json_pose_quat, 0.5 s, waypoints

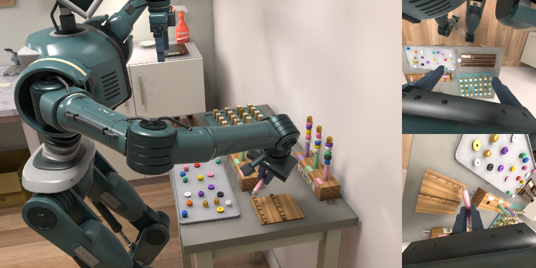R 521 -171 880, -11 47 -87, -78 51 37, 11. L 245 153 1125, 0 0 -100, 0 100 0, 110. Base. Camera 423 -1051 1478, -6 88 -47, 100 4 -6
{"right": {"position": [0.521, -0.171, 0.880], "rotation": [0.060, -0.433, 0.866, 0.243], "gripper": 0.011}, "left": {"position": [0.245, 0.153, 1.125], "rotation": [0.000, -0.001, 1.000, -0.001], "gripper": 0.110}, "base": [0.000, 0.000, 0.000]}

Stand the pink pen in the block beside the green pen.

{"right": {"position": [0.508, -0.138, 0.899], "rotation": [0.196, -0.581, 0.696, 0.375], "gripper": 0.006}}
